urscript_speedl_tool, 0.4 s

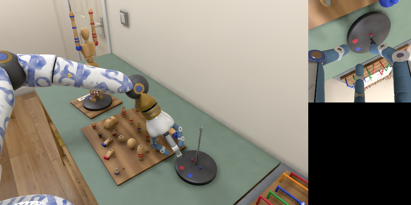R 65 537 511, 47 86 -17, 86 -50 -14, 43, tips 0 -29 146, 25 15 147, -26 15 147. Base. Camera 624, 0 56 83, 100 1 0

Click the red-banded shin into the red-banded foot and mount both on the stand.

speedl(in_tool([0.133, -0.107, -0.146, -0.01, 0.06, 0.15]), a=5)
rq_move(177)
set_thumb([0.000, 0.000, 0.000])
set_index([0.000, 0.000, 0.000])
set_middle([0.000, 0.000, 0.000])
set_base([0.000, 0.000, 0.000])
